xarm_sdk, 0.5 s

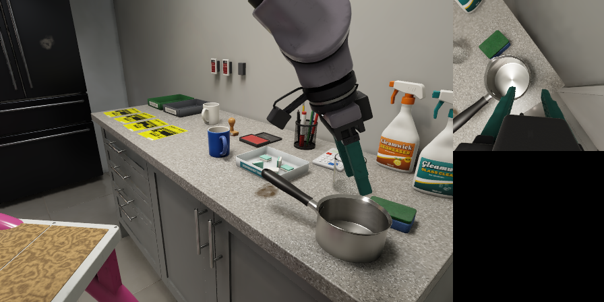R 728 227 183, 39 12 -91, 11 -99 -8, 44. Camera 573 -203 395, -12 92 -37, 99 12 -2
arm.set_servo_cartesian([727.9, 227.0, 183.3, -174.8, -23.8, 4.2])
arm.set_gripper_position(464)

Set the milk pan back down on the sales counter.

finish()
